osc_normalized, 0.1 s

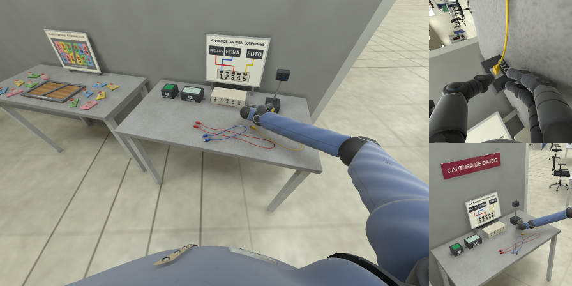R 1014 -326 57, 62 -67 -42, 4 55 -83, 23, tips 0 -23 176, 15 22 178, -15 21 178. Base. Camera 136 -2 740, 64 3 -77, 5 -100 0

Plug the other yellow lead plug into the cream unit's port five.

[-0.020, 0.016, 0.019, 0.059, -0.038, 0.067, 0.70, 0.000, 0.000, 0.000, 0.000, 0.000, 0.000, 0.000, 0.000, 0.000, 0.000, 0.000, 0.000]
